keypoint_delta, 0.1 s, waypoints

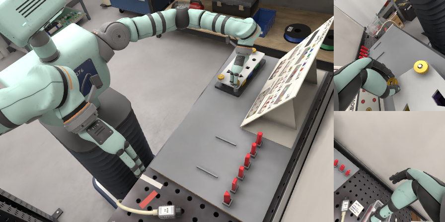R -175 463 255, 0 100 0, 76 0 -65, 81, tips 13 -10 103, 18 89 104, 3 89 105. L 147 783 740, 0 100 0, 43 0 90, 18, tips 15 -25 104, 18 -54 105, 3 -56 105. Base. Camera 866, -14 78 62, 98 18 0

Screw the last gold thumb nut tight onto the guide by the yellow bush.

R500500498499500502500501502 L502500498501500484500500518t497489497i500508497m500506498 B500500500
